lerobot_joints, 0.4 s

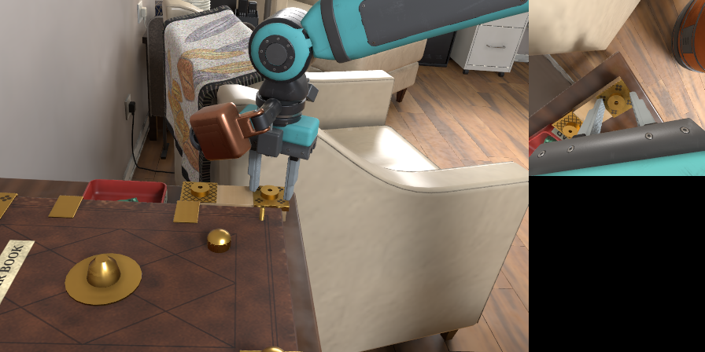R joints 45 17 99 0 64 -89, 578 -525 767, 0 0 -100, -69 72 0, 45. Camera 912 36 1184, -42 -74 -52, -89 45 8
{"j1.pos": 45.4, "j2.pos": 17.4, "j3.pos": 98.5, "j4.pos": 0.0, "j5.pos": 63.9, "j6.pos": -89.4, "grip.pos": 41}

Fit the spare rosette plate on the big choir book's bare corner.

{"j1.pos": 45.4, "j2.pos": 17.5, "j3.pos": 98.5, "j4.pos": 0.0, "j5.pos": 64.0, "j6.pos": -89.4, "grip.pos": 0}
